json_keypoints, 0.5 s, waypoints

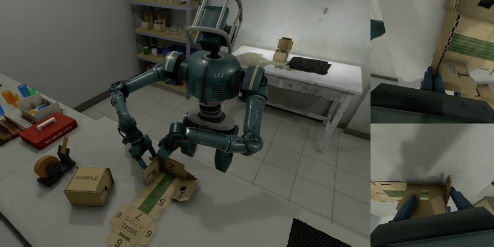R 499 -99 58, 4 50 -86, -98 -14 -13, 81. L 466 -55 76, -2 -38 -92, 100 -7 1, 2. Base. Camera 1003 312 782, -71 -34 -62, -43 90 0
{"right": {"points": [493.2, -159.1, 161.4, 548.0, -91.8, 64.4, 449.1, -106.4, 50.9]}, "left": {"points": [469.1, -9.6, 186.9, 477.6, -56.2, 76.1, 455.2, -54.5, 75.9]}, "base": [0.0, 0.0, 0.000]}

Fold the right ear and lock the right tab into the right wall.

{"right": {"points": [535.2, -164.8, 149.8, 590.6, -97.2, 53.3, 490.1, -102.7, 44.6]}, "left": {"points": [468.9, -10.5, 184.1, 475.0, -56.6, 73.0, 455.0, -55.0, 73.0]}, "base": [0.0, -0.1, 0.000]}
